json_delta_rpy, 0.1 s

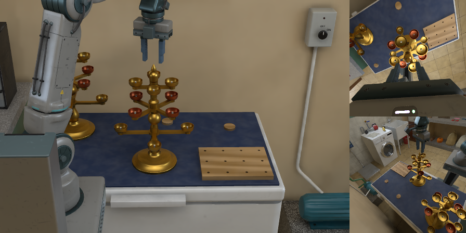R 434 -271 398, -1 1 -100, -34 -94 0, 42. Base. Camera -1047 -278 1019, 87 -4 -49, -4 -100 1

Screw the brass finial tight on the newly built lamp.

{"arm": {"position": {"x": -5.7, "y": 3.2, "z": 10.0}}}
